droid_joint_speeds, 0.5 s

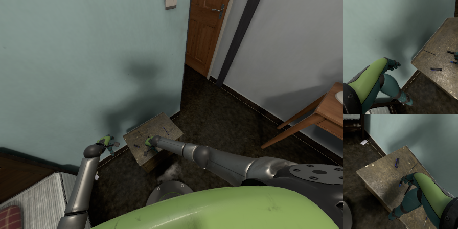R joints 28 -2 -63 41 23 -32 10, 469 51 52, -13 -10 -99, 77 62 -17, 96, tips 15 -12 123, 21 106 124, 4 106 125, -13 107 122, -28 104 102. L joints -2 19 -7 94 10 -54 15, 493 293 202, 0 0 -100, -100 -7 0, 96, tips 15 12 123, 21 -106 124, 4 -106 125, -13 -107 122, -28 -104 102. Camera 121 -19 949, 57 -15 -81, -25 -97 0

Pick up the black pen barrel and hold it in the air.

[0.11, -0.12, -0.23, -0.40, 0.29, 0.26, -0.08, 0.00, 0.000, 0.000, 0.000, 0.000, 0.000, 0.000, 0.000, 0.000, 0.000, 0.000, 0.000, 0.000, 0.000, 0.000, 0.000, 0.00, 0.00, 0.00, 0.00, 0.00, 0.00, 0.00, 0.00, 0.000, 0.000, 0.000, 0.000, 0.000, 0.000, 0.000, 0.000, 0.000, 0.000, 0.000, 0.000, 0.000, 0.000, 0.000]
